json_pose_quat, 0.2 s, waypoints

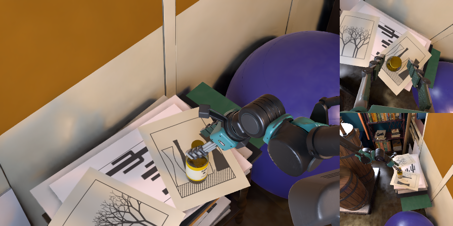R 95 673 785, -20 52 -83, 92 39 2, 62. Camera -405 69 1937, 34 50 -80, 81 -58 -2
{"arm": {"position": [0.095, 0.673, 0.785], "rotation": [0.239, -0.523, -0.800, -0.171], "gripper": 0.062}}

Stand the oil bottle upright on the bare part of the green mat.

{"arm": {"position": [0.096, 0.672, 0.766], "rotation": [0.328, -0.530, -0.747, -0.234]}}
